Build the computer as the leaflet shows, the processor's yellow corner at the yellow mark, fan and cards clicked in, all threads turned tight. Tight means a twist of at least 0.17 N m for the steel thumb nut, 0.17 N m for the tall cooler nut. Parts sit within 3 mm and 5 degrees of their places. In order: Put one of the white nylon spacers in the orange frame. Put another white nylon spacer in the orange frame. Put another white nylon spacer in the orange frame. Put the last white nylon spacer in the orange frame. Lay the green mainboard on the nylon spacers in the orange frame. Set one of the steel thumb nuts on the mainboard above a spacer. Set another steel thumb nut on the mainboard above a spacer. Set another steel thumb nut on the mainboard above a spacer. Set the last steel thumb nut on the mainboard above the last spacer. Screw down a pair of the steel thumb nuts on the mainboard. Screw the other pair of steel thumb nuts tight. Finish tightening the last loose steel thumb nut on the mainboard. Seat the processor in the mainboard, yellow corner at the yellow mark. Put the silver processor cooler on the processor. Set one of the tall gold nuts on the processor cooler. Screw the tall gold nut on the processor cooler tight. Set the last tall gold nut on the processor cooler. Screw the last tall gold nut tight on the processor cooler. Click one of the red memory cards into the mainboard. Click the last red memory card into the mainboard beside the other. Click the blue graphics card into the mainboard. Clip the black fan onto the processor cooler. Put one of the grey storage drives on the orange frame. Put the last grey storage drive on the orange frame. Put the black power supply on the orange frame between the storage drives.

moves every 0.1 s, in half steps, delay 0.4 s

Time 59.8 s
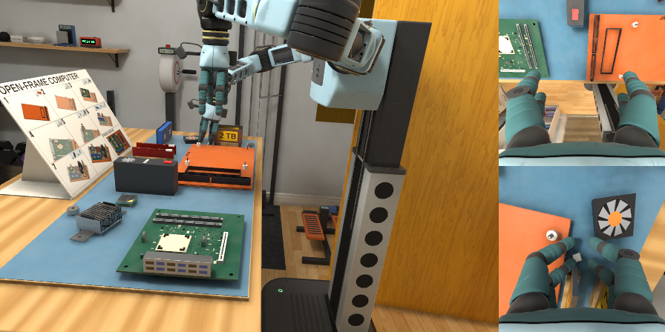C521 R464588558480598504480492598017t519483631i519516631m481516631r481483631e515519619 L482537455500600500502500600112t519566631i519434631m481434631r481566631e530493397

hold
hold
hold
R502500498495492510500
R502500496489482519500
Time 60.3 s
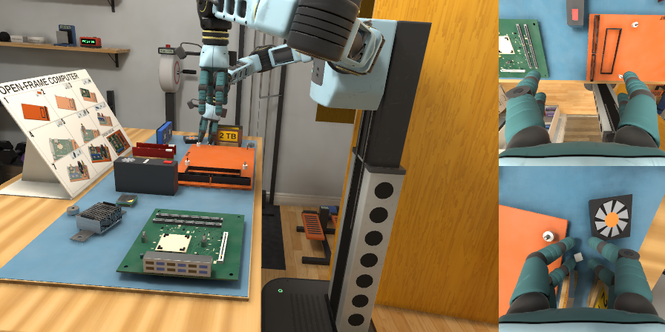C521 R464588558480598504480492598017t519483631i519516631m481516631r481483631e515519619 L482537455500600500502500600112t519566631i519434631m481434631r481566631e530493397

R502500496486478523500
R502502496485478521500
R502508498489484515500
R500514498
hold
hold
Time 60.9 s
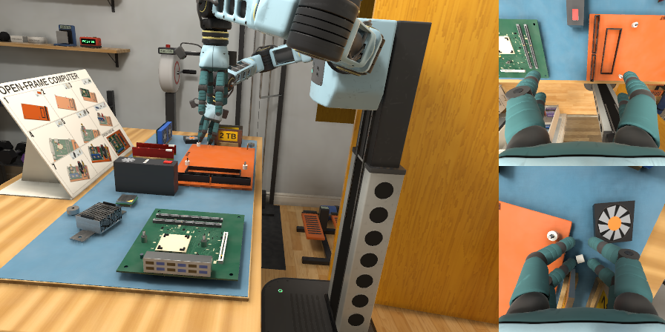C521 R463588558474597500475493597017t519483631i519516631m481516631r481483631e518519622 L482537455500600500502500600112t519566631i519434631m481434631r481566631e530493397

hold
R502502502
hold
hold
Rt500505500i500495500m500495500r500504500
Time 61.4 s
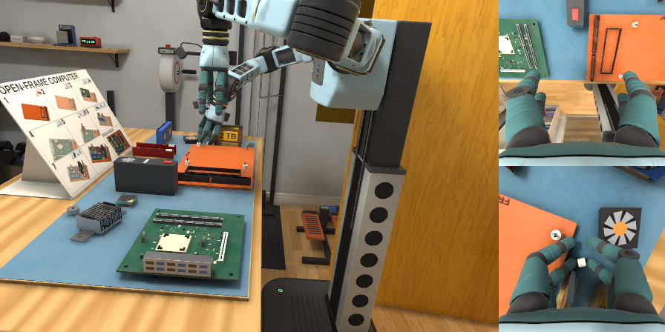C521 R463590557467594492467497594017t519483631i519516631m481516631r481484631e520520625 L482537455500600500502500600112t519566631i519434631m481434631r481566631e530493397

hold
Rt500505500i500495500m500495500r500505500
Rt500504500i500496500m500496500r500505500
Rt500501500i500499500m500498500r500501500
Rt500503498i500495497m500494497r500506497
Rt500506497i500491496m500489495r500511496
Rt500507497i500489495m500487494r500513495
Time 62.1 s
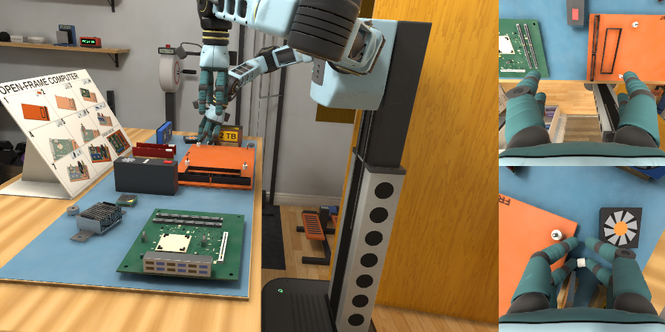C521 R463590557467594491467497594007t519488631i519512631m481512631r481486631e521520625 L482537455500600500502500600112t519566631i519434631m481434631r481566631e530493397

Rt500505498
Rt500501499i500498499m500492497r500508497
Rt500498501i500502501m500497499r500504499
hold
hold
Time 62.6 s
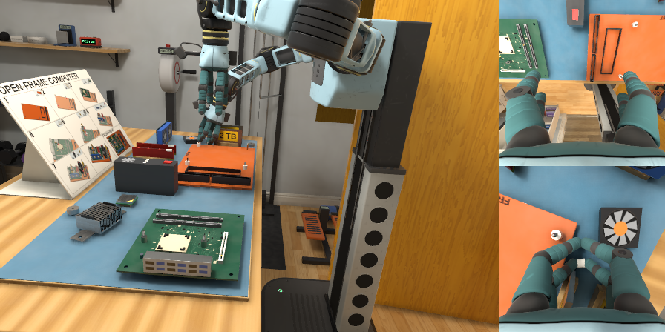C521 R463590557467594492467497594000t519493629i519506629m481511631r481487631e521520625 L482537455500600500502500600112t519566631i519434631m481434631r481566631e530493397

R500470500500498500500t500503499i500496498m500491496r500509497
R496438496500492500500t500506497i500492496m500487494r500512495e494470504
R485404487500476502500
R472394478502458500500t500502499i500497499m500492497r500508497
R464412468500438500500t500498501i500502501m500497499r500503499
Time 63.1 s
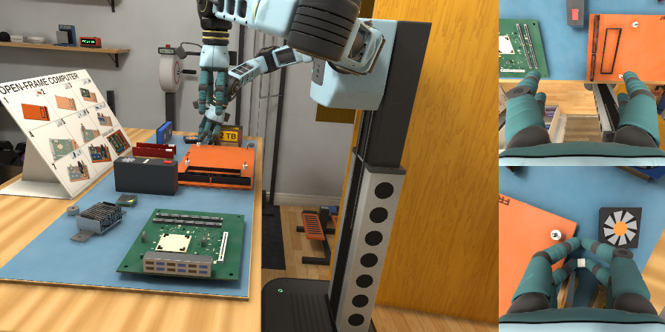C521 R463590557467594492467497594000t519491630i519507629m481511631r481487631e521520625 L482537455500600500502500600112t519566631i519434631m481434631r481566631e530493397

R457442465500424500500
R453472463500418500500
R449488461498416500500t500503499i500496499m500492497r500509497
R451500463498414500500t500506498i500492497m500487495r500513495
R453512463498414502500
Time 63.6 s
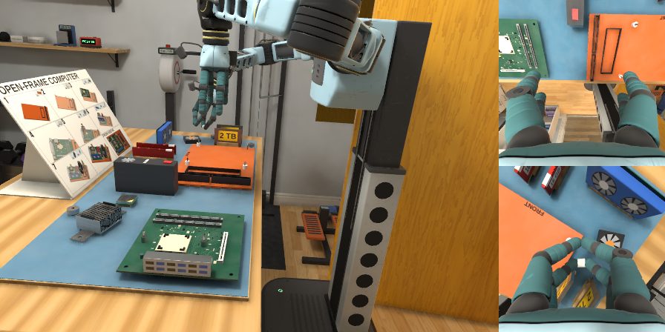C521 R459573553470594484444496583000t519492630i519507629m481511631r481487631e518513625 L482537455500600500502500600112t519566631i519434631m481434631r481566631e530493397

R455540463498422502500t500502499i500497499m500492497r500508497
R457568465498432502500t500498500i500502500m500497498r500503498
R466586472500446502500
R477586480500460502500
R487570489500474502500t500503499i500496498m500491497r500508497
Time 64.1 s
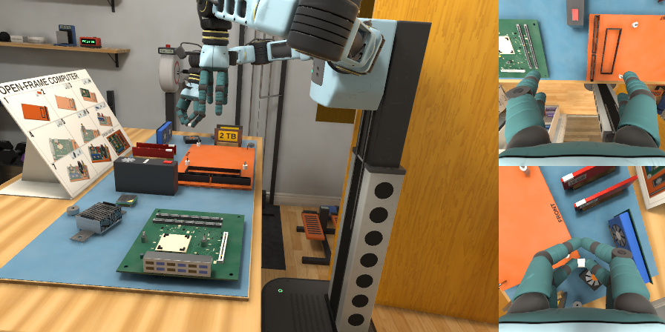C521 R448572545485594469407497536000t519493630i519506629m481511631r481487631e511512617 L482537456500600500502500600112t519566631i519434631m481434631r481566631e530493397

R496550496t500506498i500492497m500487495r500512496
R500528500m500488495
Rt500501499i500497499m500492497r500508497
Rt500498501i500502501m500497499r500504499
R502500502500500502500
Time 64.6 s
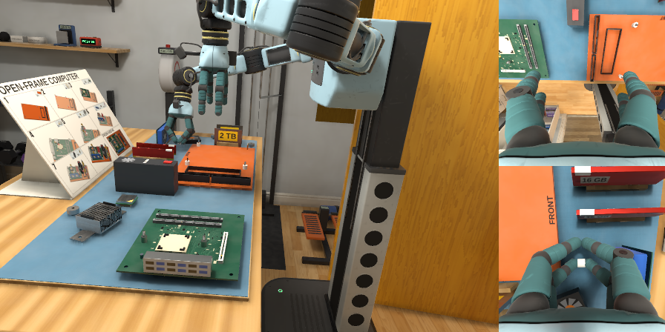C521 R442586539496594465400498505000t519492630i519507629m481511630r481487630e505520604 L481537455500600500502500600112t519566631i519434631m481434631r481566631e530493397

hold
Rt500503499i500496499m500492497r500509497
Rt500502498i500497498m500493497r500507497
Rt500497500i500503500m500498499r500503499
Rt500492501i500509502m500504500r500497500
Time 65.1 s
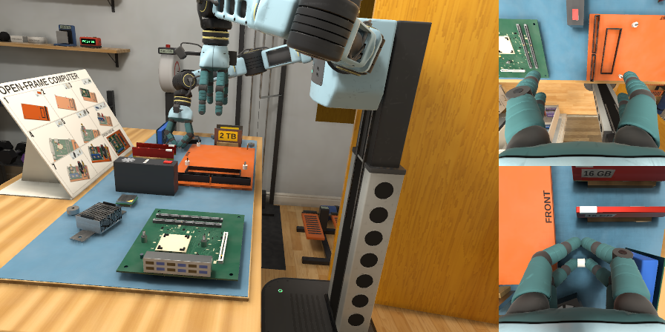C521 R442590539496594465400497503000t519491630i519507629m481511631r481487631e505522602 L482537455500600500502500600112t519566631i519434631m481434631r481566631e530493397

Rt500491502i500511503m500506501r500495501
Rm500506500
Ri500505501r500495501
Rm500502500
hold
Rr500497500
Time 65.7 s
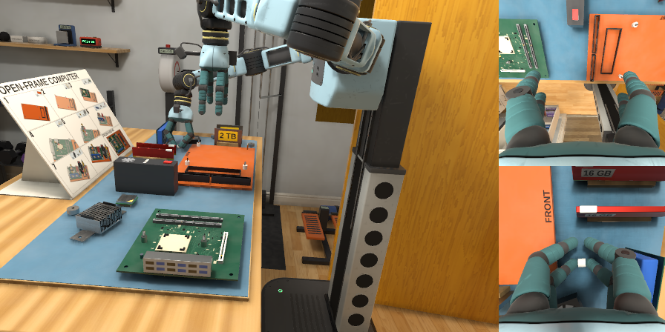C521 R442590539496594466400496503011t519486631i519512630m481514631r481486631e505522603 L482537455500600500502500600112t519566631i519434631m481434631r481566631e530493397

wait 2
Rr500498501
R502484502500502500500t500498500i500502500m500501500r500496501
R502458502502506500500r500495501
R502432502504520500500r500498500
R502418504510544497500m500501500r500501500
R498422504514566495500
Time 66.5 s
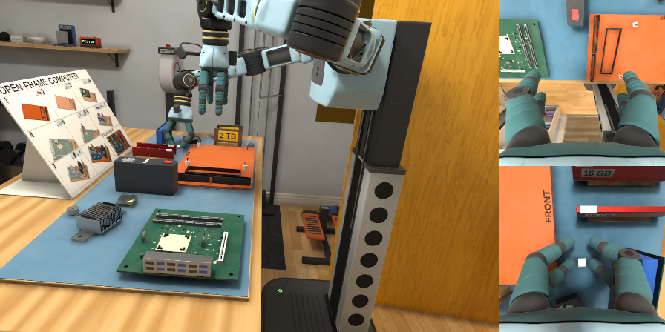C521 R442590539496594466400497503019t519483631i519517632m481518631r481482631e505521603 L482537455500600500502500600112t519566631i519434631m481434631r481566631e530493397

R496436504516578493500
R494456506515582491500
R492476507515582489500
R492490507515582487500
R493496509513584487500
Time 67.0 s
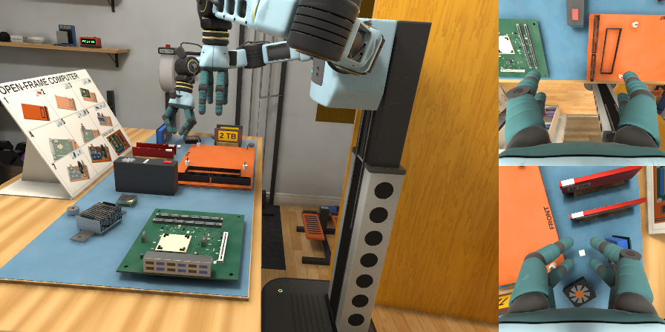C521 R442577540489596473404497528022t519481631i519519632m481519631r481480631e505515606 L482537455500600500502500600112t519566631i519434631m481434631r481566631e530493397

R493500509511584485500
R493502509509584483500
R493516509507582483500
R493540509505580484500
R494558506503572486500
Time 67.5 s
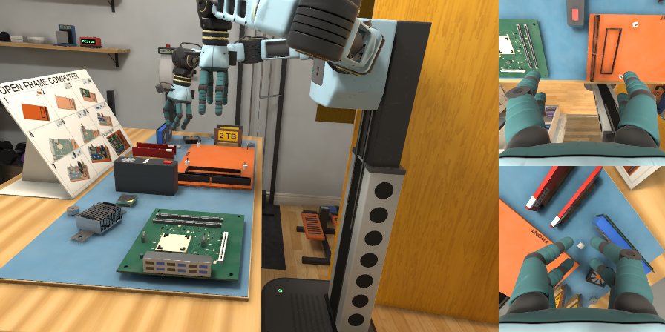C521 R440573542487599491436499577022t519481631i519519632m481520631r481480631e502511601 L482537455500600500502500600112t519566631i519434631m481434631r481566631e530493397

R496562506501556488500
R498548504501536492500
R502528504
hold
hold
